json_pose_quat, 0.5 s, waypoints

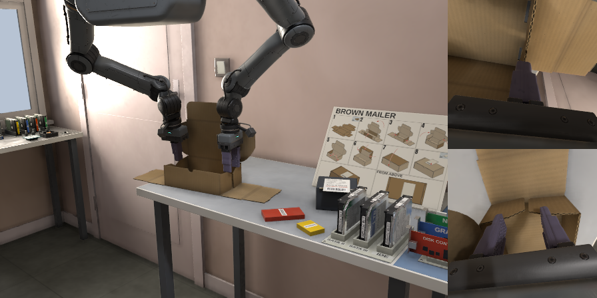R 340 -61 884, 2 0 -100, -100 -1 -2, 53. L 360 180 887, 16 -2 -99, 4 100 -1, 0. Base. Camera -906 -747 1307, 84 48 -25, 49 -87 -3
{"right": {"position": [0.340, -0.061, 0.884], "rotation": [0.008, -0.710, 0.704, -0.007], "gripper": 0.053}, "left": {"position": [0.360, 0.180, 0.887], "rotation": [0.079, 0.021, 0.997, -0.007], "gripper": 0.000}, "base": [0.000, 0.000, 0.000]}

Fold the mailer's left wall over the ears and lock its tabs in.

{"right": {"position": [0.338, -0.062, 0.875], "rotation": [0.005, -0.709, 0.705, -0.006], "gripper": 0.054}, "left": {"position": [0.349, 0.268, 0.881], "rotation": [0.049, 0.015, 0.996, -0.074]}}
